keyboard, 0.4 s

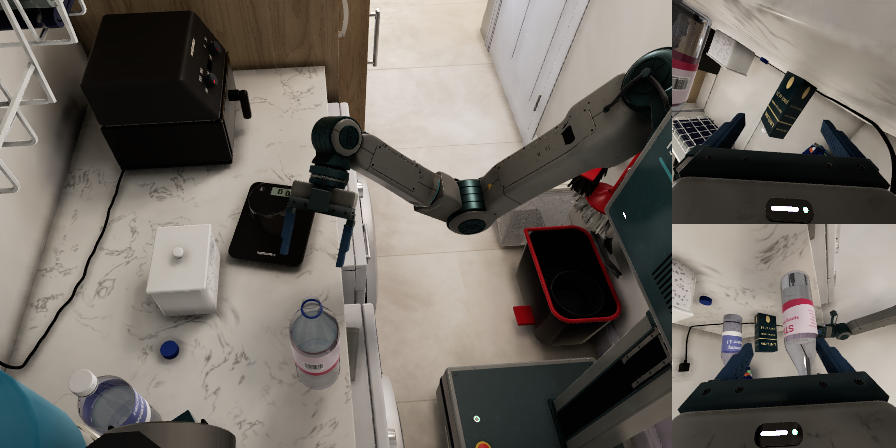R -52 774 490, -21 60 -77, 96 0 -27, 91. L -72 914 119, -88 7 48, -40 43 -81, 110. Camera 987, -1 81 58, 100 1 0

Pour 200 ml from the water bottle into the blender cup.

R> d9 r7 s37 q6 z19 L> s1
